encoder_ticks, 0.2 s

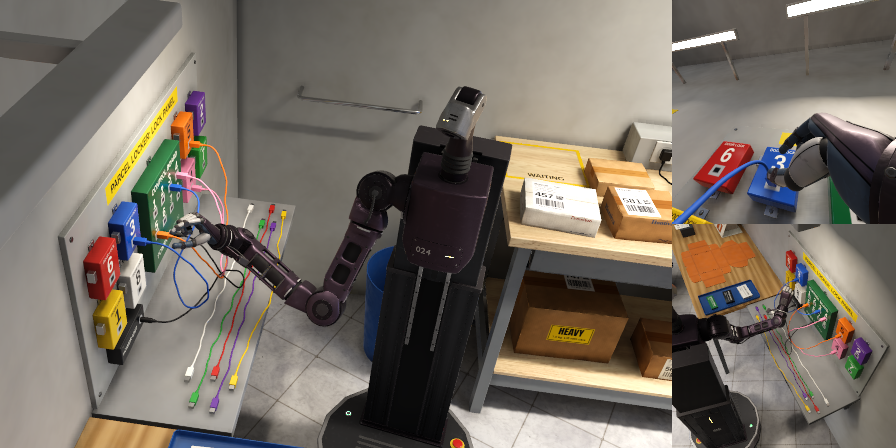R joints 27 8 89 111 88 -57 -73, 316 -568 1169, 84 -54 -1, -5 -10 99, 12, tips 13 22 105, 13 58 105, 5 36 58, -9 35 52, -18 34 47. Torso joints 742. Base. Camera 1429 55 2152, -79 -18 -59, -28 96 8
2358,2134,3063,3313,3045,1404,1218,12,13,22,105,13,58,105,5,36,58,-9,35,52,-18,34,47,742,0,0,2048

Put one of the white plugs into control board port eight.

2302,2119,3053,3399,2982,1375,1404,12,12,22,105,13,57,105,5,36,62,-9,35,54,-18,34,48,742,0,0,2048
